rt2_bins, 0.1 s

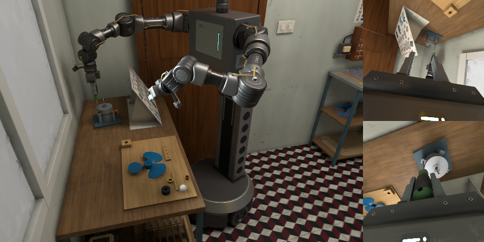R 671 -342 225, 0 0 -100, -42 -91 0, 33. L 530 114 327, 0 -78 -62, 100 0 0, 40. Base. Camera 1038 1063 842, -48 -71 -52, -82 57 -2

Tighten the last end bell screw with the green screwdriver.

0 128 128 128 127 128 83 209 128 128 128 128 128 128 161 128 128 128
